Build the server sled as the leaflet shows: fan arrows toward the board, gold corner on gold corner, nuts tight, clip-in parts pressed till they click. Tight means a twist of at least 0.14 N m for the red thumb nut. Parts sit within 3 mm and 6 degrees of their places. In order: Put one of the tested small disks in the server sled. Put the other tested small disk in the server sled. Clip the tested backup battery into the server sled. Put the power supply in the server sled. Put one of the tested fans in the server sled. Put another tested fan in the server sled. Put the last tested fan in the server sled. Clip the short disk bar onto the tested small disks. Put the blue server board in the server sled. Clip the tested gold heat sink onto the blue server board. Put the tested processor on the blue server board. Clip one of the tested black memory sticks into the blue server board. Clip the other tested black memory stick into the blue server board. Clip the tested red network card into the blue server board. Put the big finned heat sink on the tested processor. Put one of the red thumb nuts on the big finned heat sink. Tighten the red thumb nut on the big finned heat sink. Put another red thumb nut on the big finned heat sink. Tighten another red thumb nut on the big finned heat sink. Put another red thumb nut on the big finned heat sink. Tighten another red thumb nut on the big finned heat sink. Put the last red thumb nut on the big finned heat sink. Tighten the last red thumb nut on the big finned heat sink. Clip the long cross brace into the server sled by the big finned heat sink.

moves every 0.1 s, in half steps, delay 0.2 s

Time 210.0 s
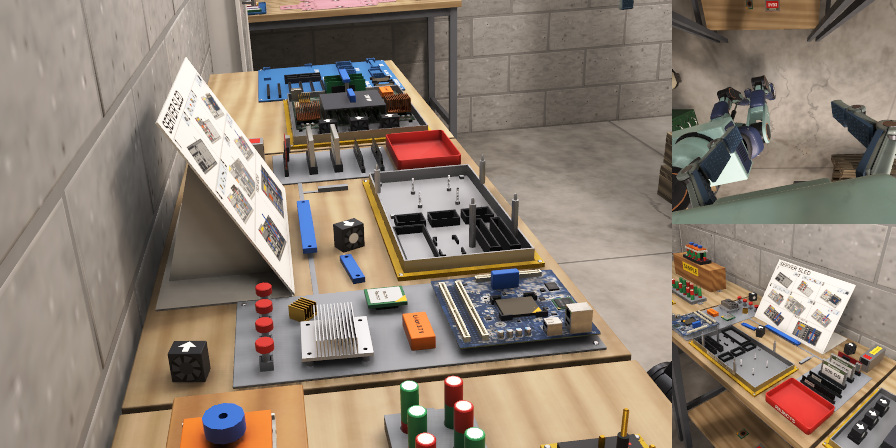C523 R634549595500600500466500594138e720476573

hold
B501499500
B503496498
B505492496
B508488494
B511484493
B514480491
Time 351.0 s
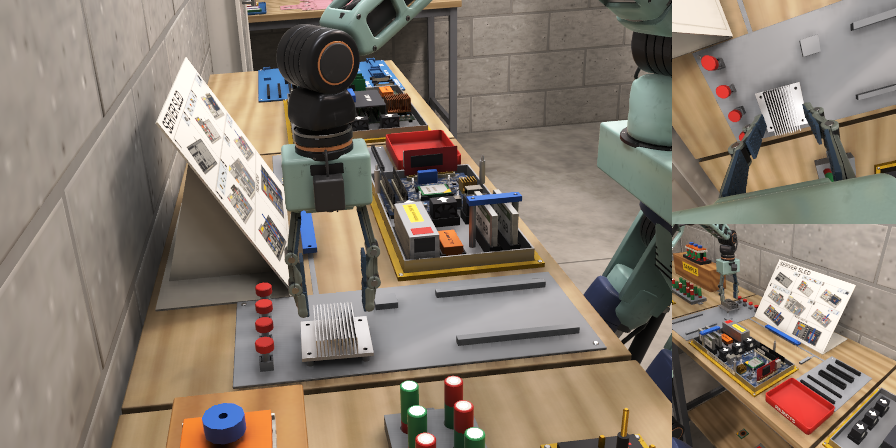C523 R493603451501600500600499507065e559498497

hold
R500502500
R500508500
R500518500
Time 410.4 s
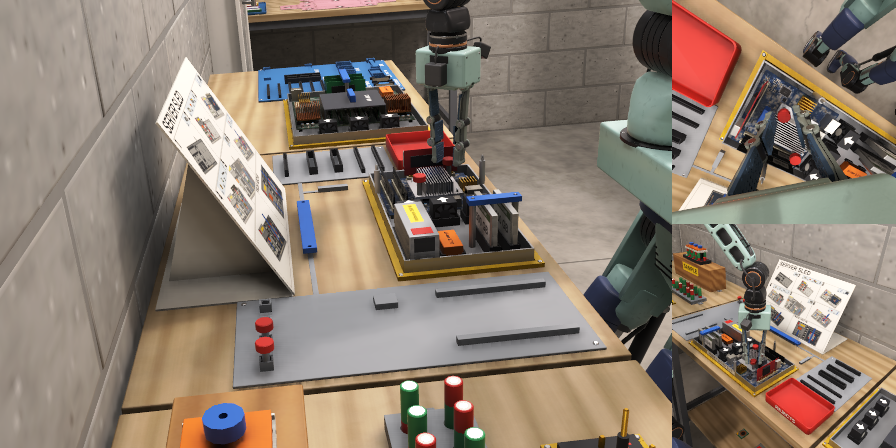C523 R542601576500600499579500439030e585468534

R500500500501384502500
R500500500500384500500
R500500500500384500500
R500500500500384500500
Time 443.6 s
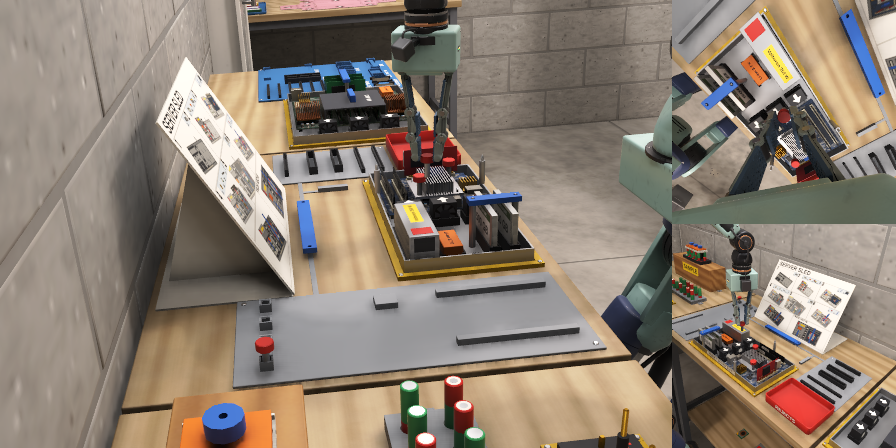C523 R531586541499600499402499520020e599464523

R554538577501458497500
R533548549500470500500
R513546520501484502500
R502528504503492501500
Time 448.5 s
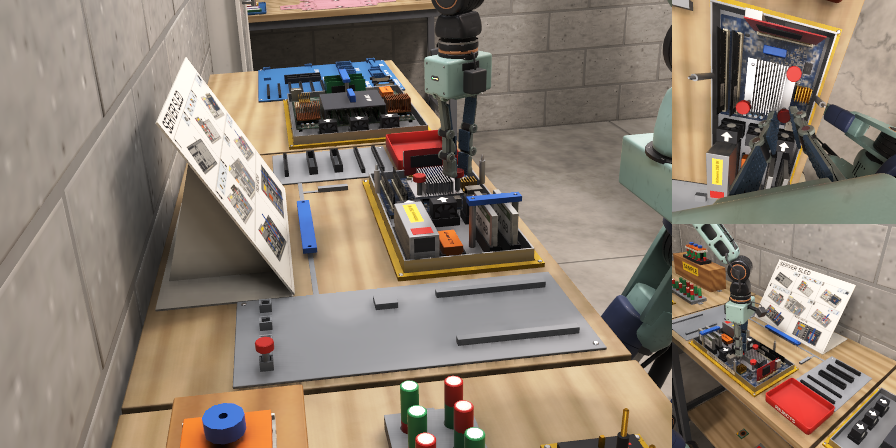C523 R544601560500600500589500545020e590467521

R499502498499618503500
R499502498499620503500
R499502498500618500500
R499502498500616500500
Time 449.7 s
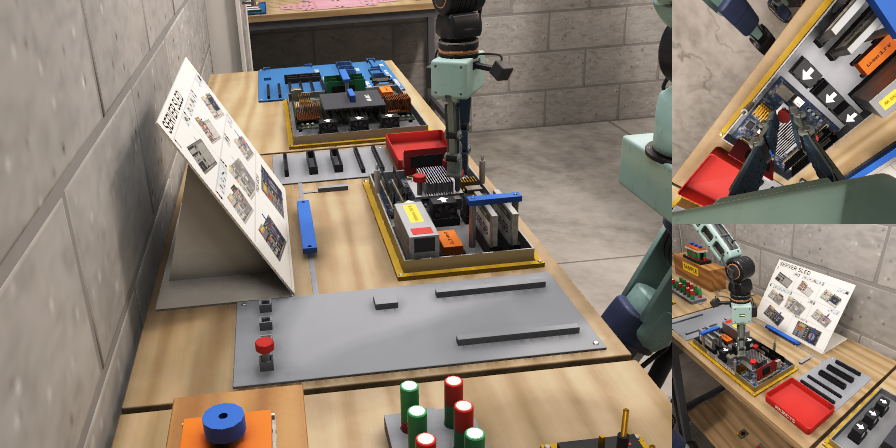C523 R544601560499600500445500416020e576476499

hold
hold
R500502500500450500510
R500502500500402500509
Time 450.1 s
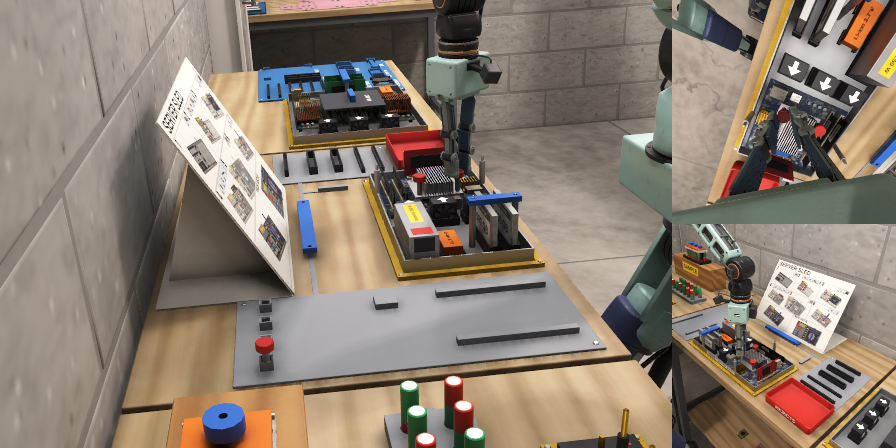C523 R544601560499600500429500429020e574479495

R500500500500384500500
R500500500500384500500
R498500501500384500500
R498498501500384500500
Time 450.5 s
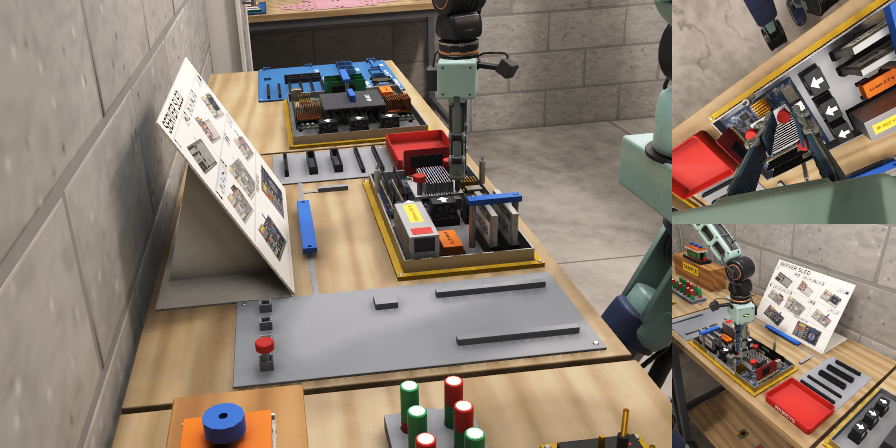C523 R544601560500600500490500401030e578474502

R500498500500384500500
R500500500501384502500
R500500500500384500500
R500500500500386500500
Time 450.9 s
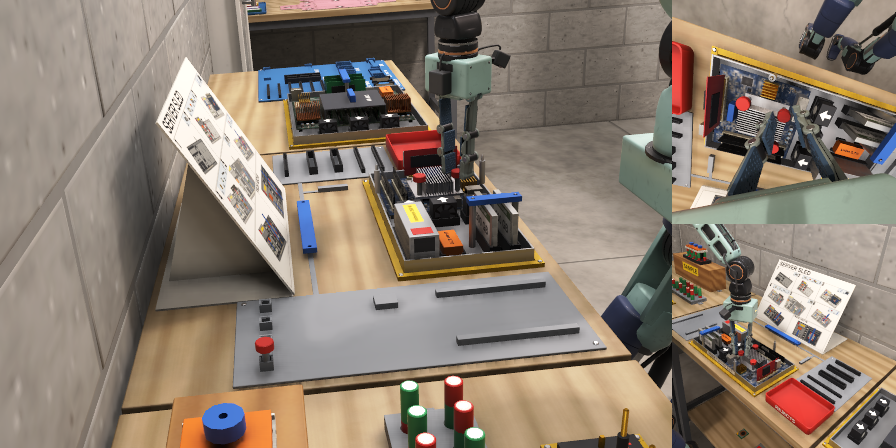C523 R544601560500600500570500429029e584470511

R499500498500386500500
R500500500500384500500
R500500500500384500500
R500500500500384500500
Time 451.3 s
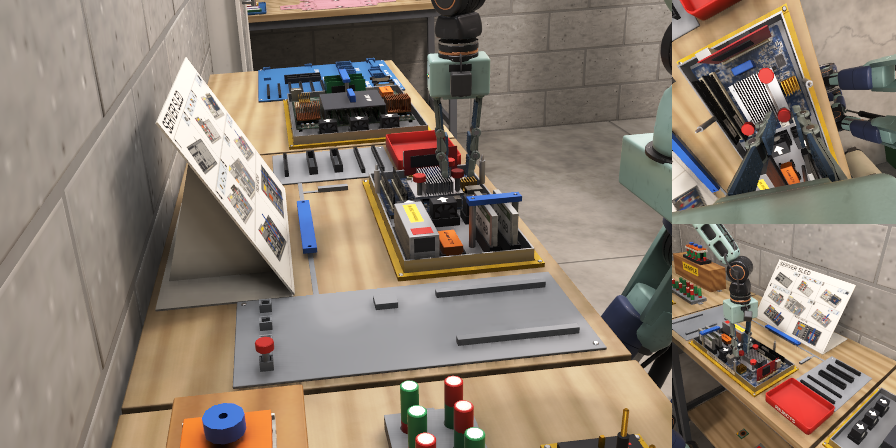C523 R544601560499600500600501508030e588468517

R502500499502384499500
R500500500502386499500
R500500500500384500500
R500500500500384500500
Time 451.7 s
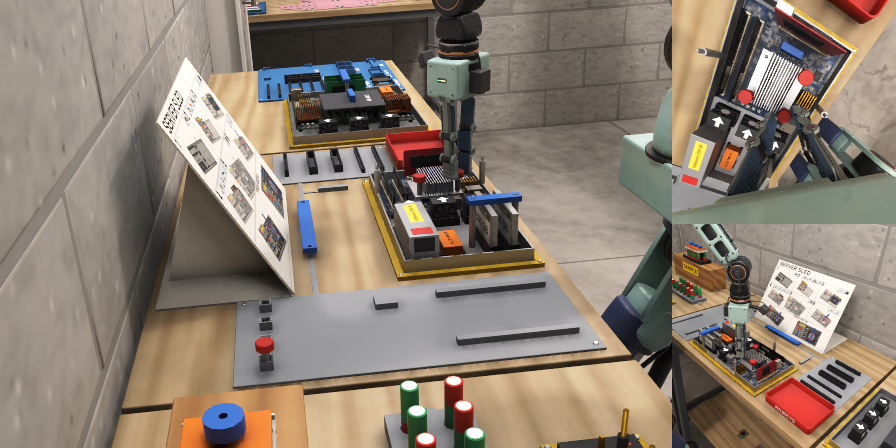C523 R544601560499600500566500575029e591466522

R500500500500386500500
R500500500499384498500
R500500500501384497500
R500500500500386500500
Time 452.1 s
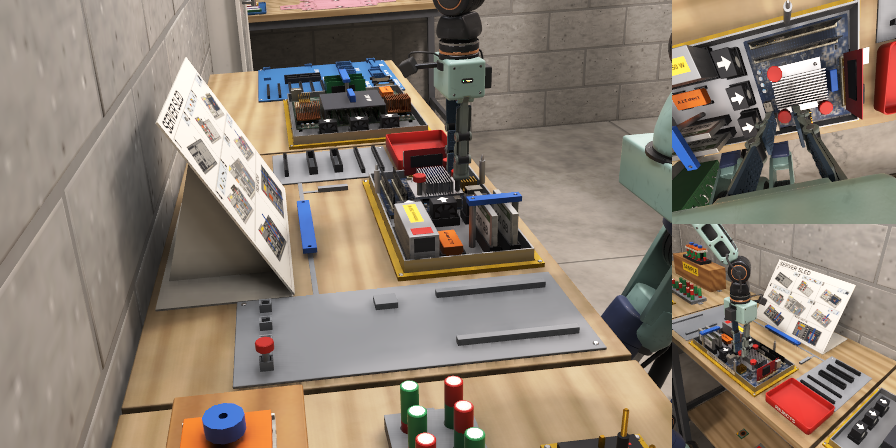C523 R544601560499600500475500597030e594466526

R500500500500384500500
R500500500500382500500
R500500500500384500500
R500500500500392500500
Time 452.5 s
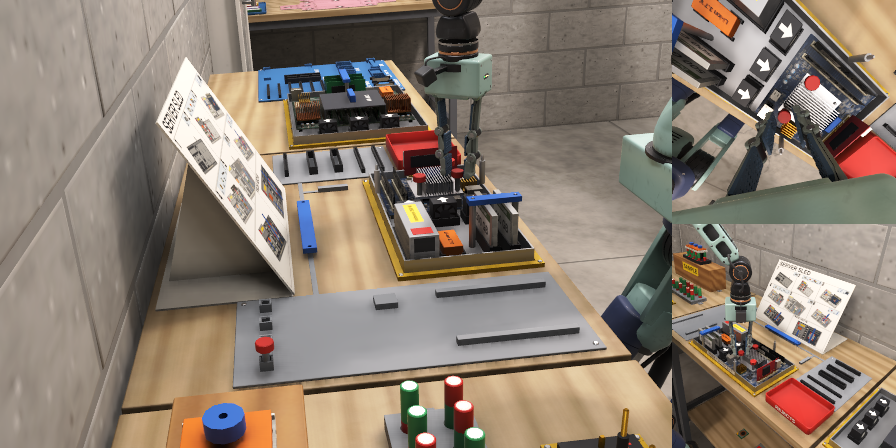C523 R544601560500600500415500552029e595466530

R500500500500432500500
R500500500500474500500
hold
hold
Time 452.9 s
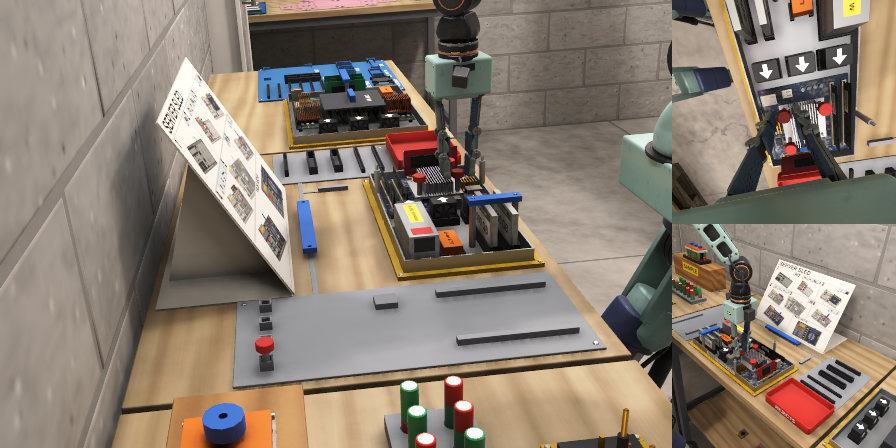C523 R544601560500600500402500483030e597466532

R500500500500550500484
R500500500500598500500
R500500500500616500500
R500500500500616500500
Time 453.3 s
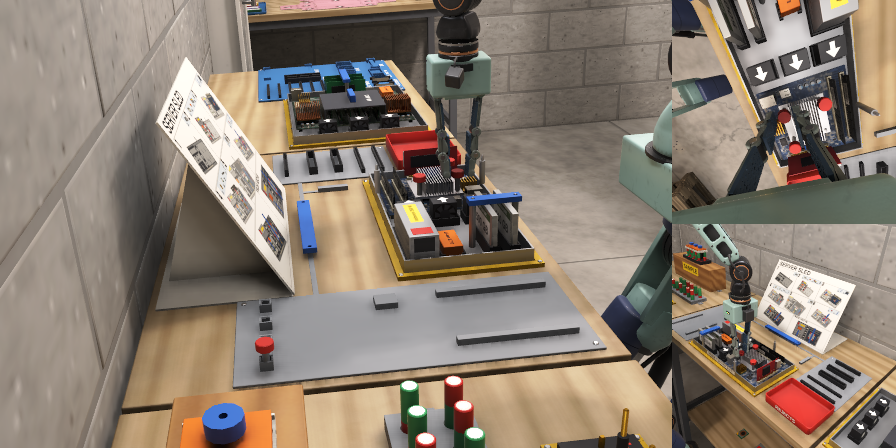C523 R544601560500600500400500495028e596466532

R500500500500616500500e490500478
R500500500501616502500
R500500500501618502490
R500500500500616500500
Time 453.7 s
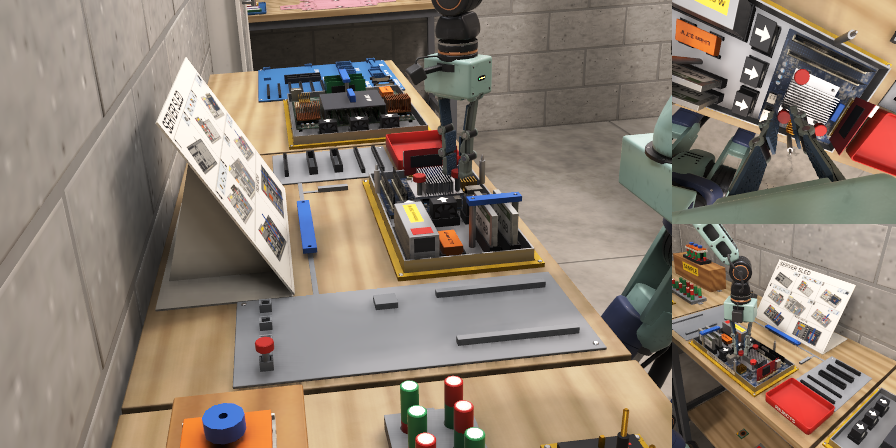C523 R544601560500600500440500580021e594466528

R500500500500616500500
R502500499501616502500
R502500499501616502500
R501500497500616500500
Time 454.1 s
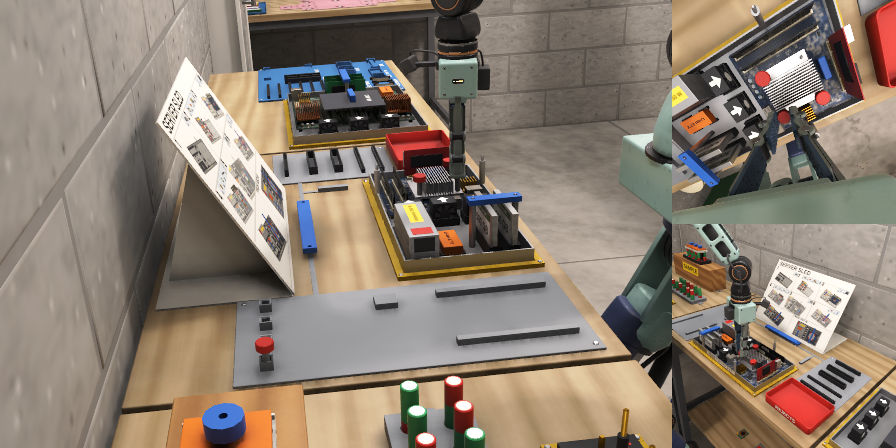C523 R544601560500600500523500597020e592466525

R501500497498618501500
R501500497498616501500
R499500498498616501500e482506473
R499500498498614501500
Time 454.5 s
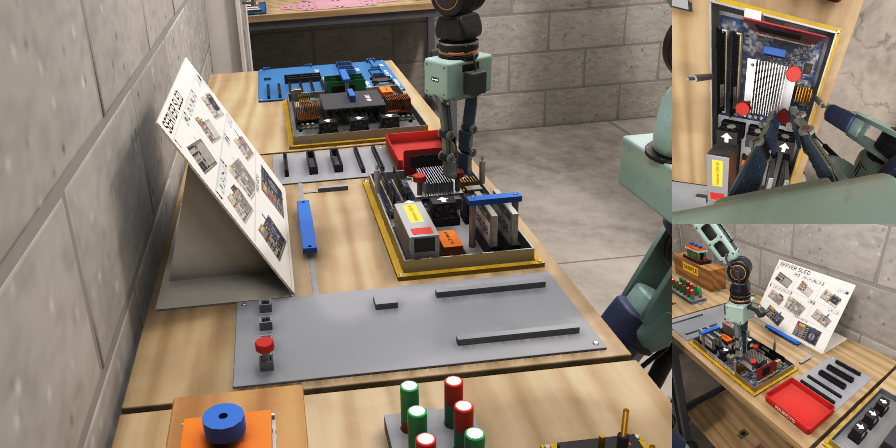C523 R544601560499600501590500544020e590467521

R499500498498616501500
R499500498499616503500
R499500498501616502500
R499498498501618502500
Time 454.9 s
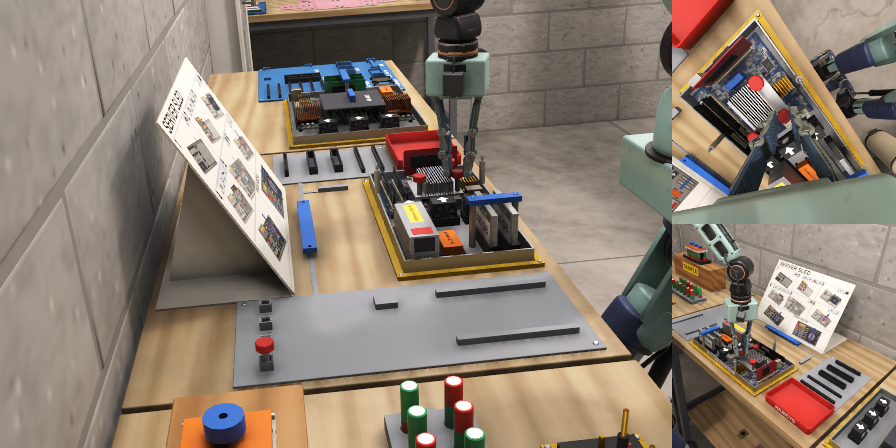C523 R544601560500600500592500460020e586468515

R499498498501616502500
R499498498501614502500
R499498498501616502500
R499498498500616500500
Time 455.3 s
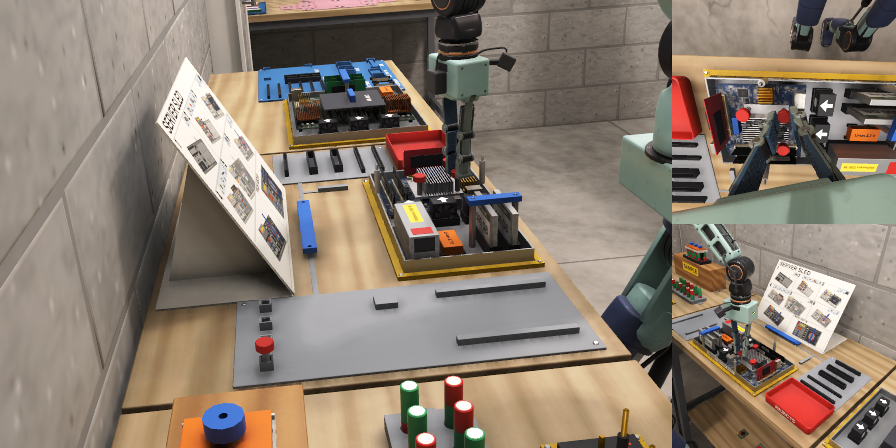C523 R544601560500600500528500404020e582471508

R497498499500616500500
R497498499500610500500
R497498499500568500500
hold
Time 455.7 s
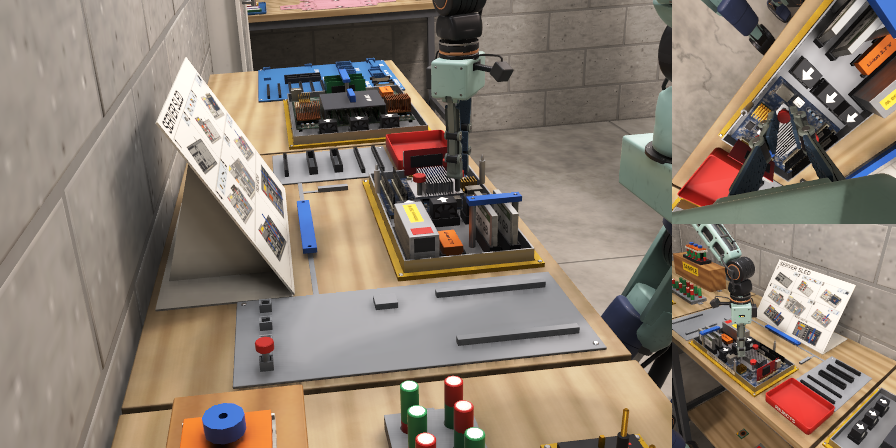C523 R544601560499600500444500417020e576476500

hold
hold
R500498500500450500510
R500498500502402499509
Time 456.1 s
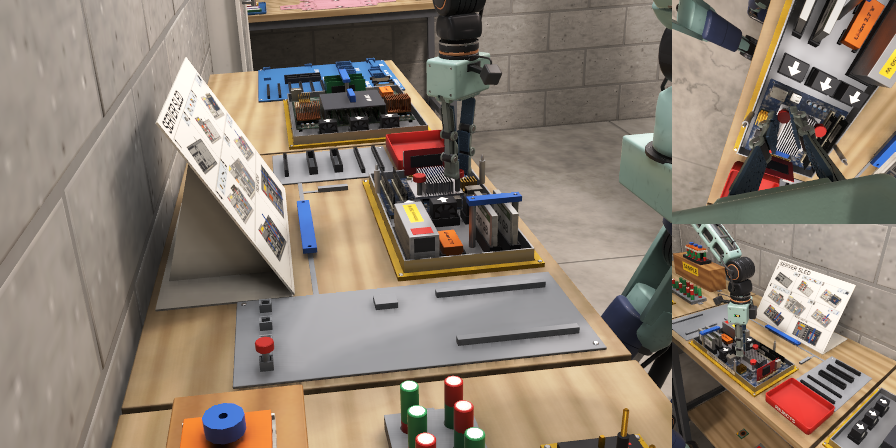C523 R544601560499600500429500430020e574478496

R498498501502384499500
R500500500500382500500
R500500500500382500500
R500500500500384500500
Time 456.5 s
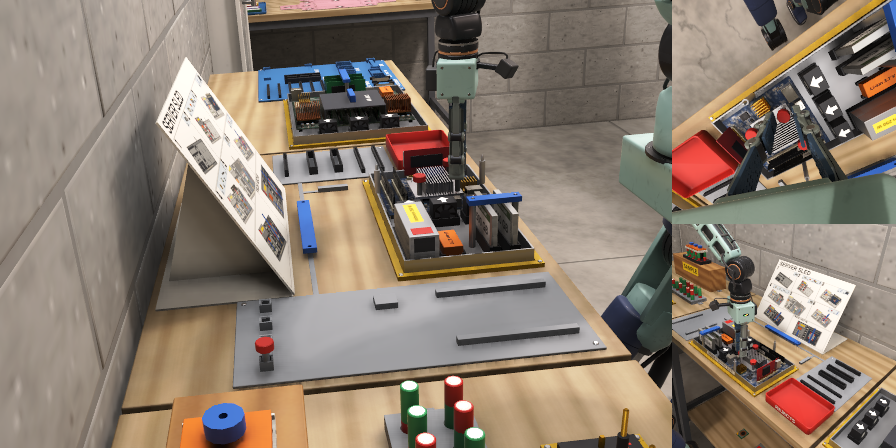C523 R544601560500600501490501401030e578474502

R500500500500384500500
R500500500500386500500
R500500500500384500500
R500500500500384500500
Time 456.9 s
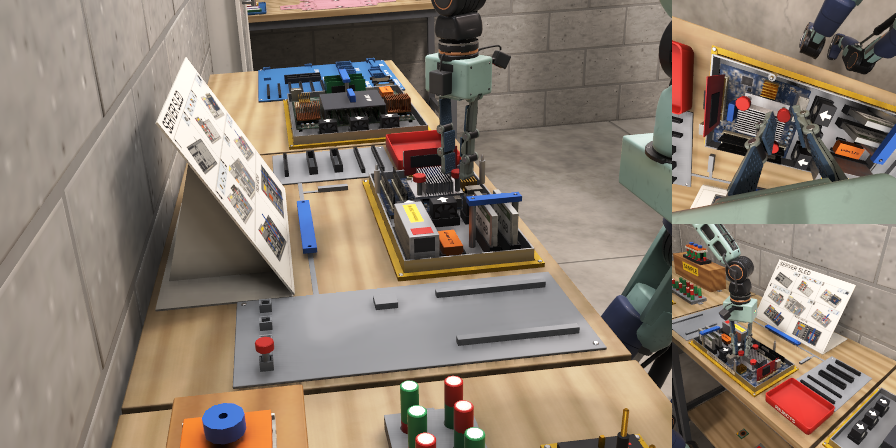C523 R544601560499600500570501428030e584470511

R500500500502384499500
R500500500502384499500
R500500500499384498500
R500498500499384498500
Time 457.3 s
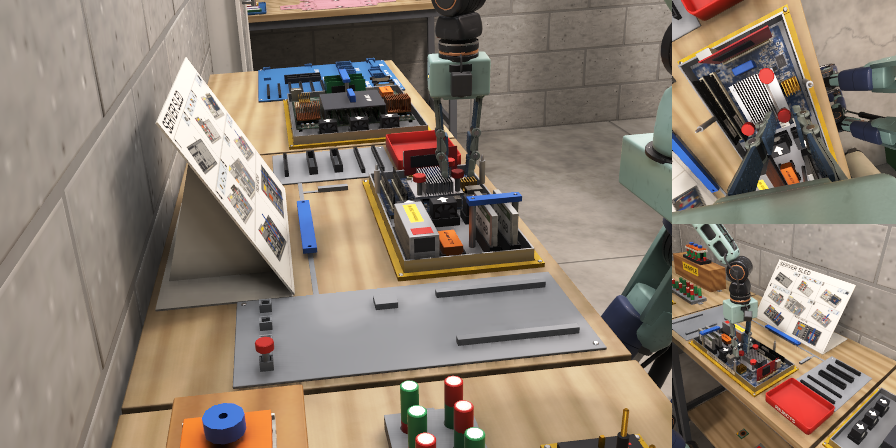C523 R544601560499600501600501508030e588467517

R500500500500386500500
R502500499500384500500
R500500500500384500500
R500500500500384500500
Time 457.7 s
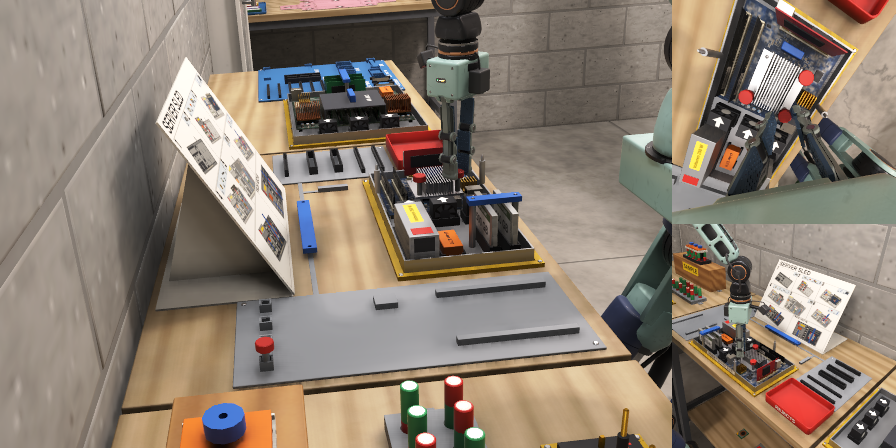C523 R544601560499600500566500575030e591466522

R500500500500384500500
R500500500500386500500
R500500500502384499500
R500500500502384499500
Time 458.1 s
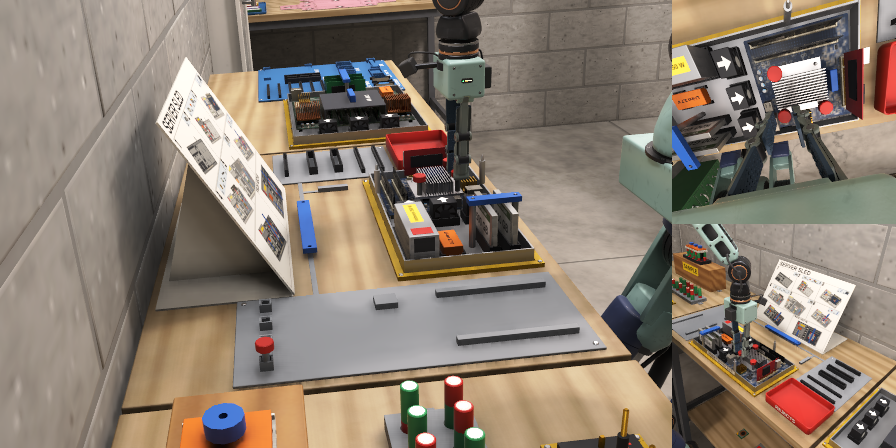C523 R544601560499600500475500597030e594466526

R500500500500384500500
R500500500500384500500
R500500500500382500500
R500500500500392500500
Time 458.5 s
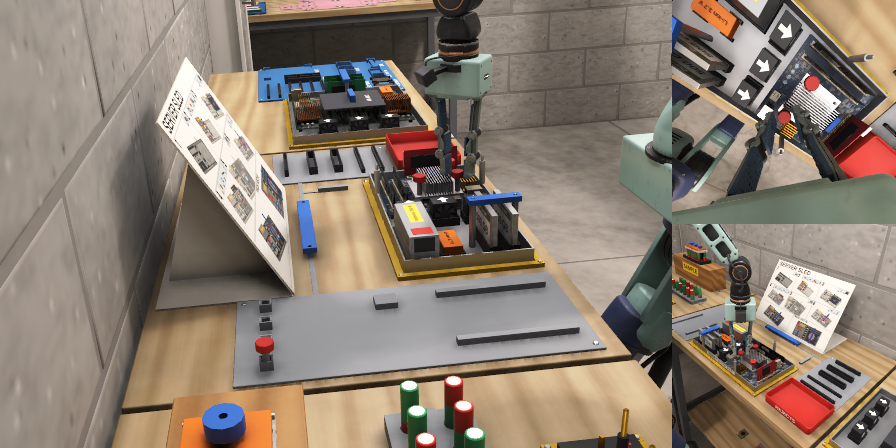C523 R544601560499600500409499542030e595466530

R500500500500432500500
R500500500500476500500
hold
hold
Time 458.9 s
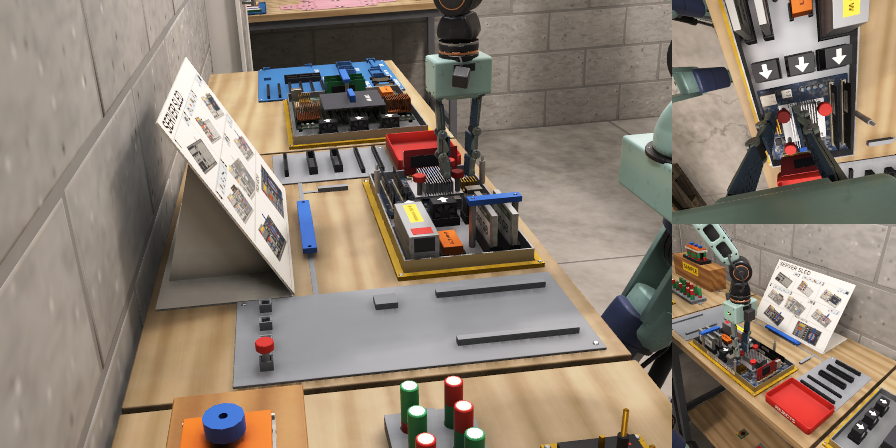C523 R544601560499600500402499483030e597466533

R500500500500550500484
R500500500500598500500
R500500500500616500500e488500479
R500500500500616500500
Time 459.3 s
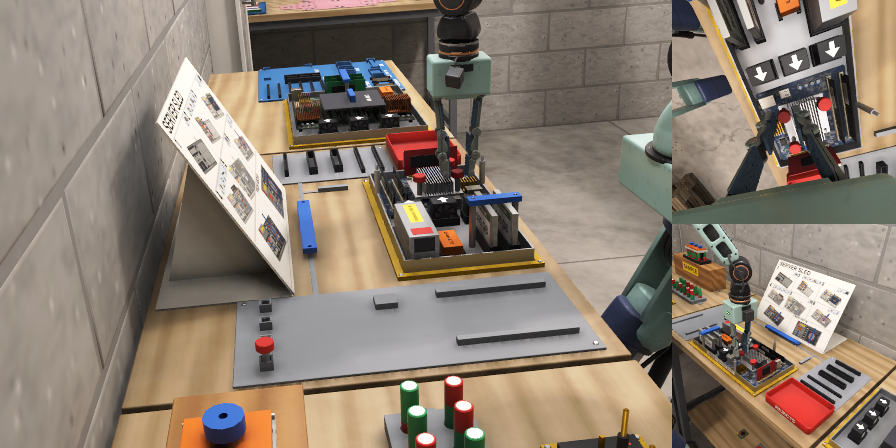C523 R544601560499600500400499505025e597466532

R500498500500616500500
R500498500500618500500
R500498500500616500490
R500498500498616501500
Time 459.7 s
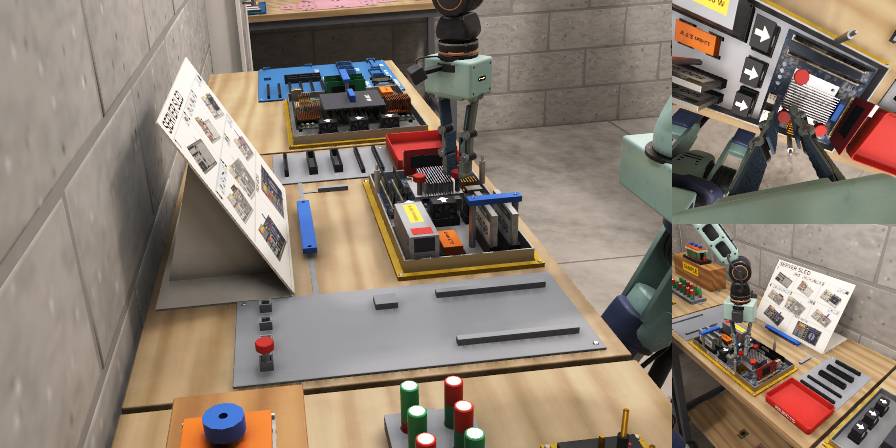C523 R544601560499600500440499580021e594466528

R502498499498616501500
R502498499500616500500
R502498499498616501500
R501498497498618501500
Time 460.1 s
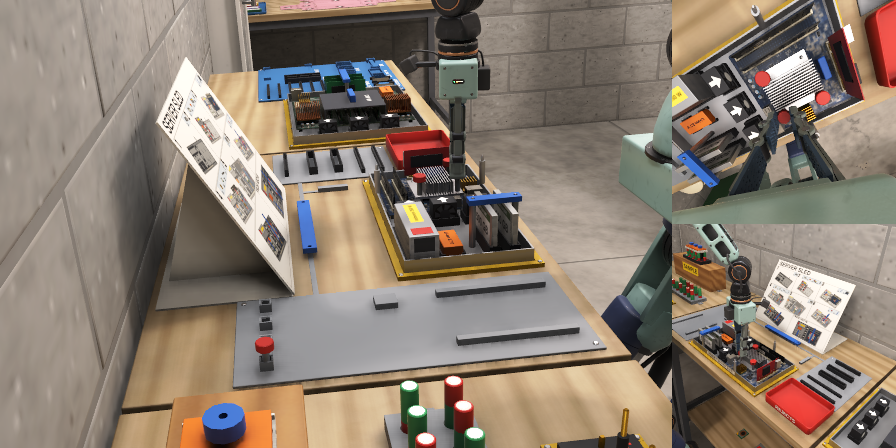C523 R544601560500600500522500597021e592466525

R501498497498618501500
R501498497498616501500e487504475
R501498497499616503500
R501498497499616503500
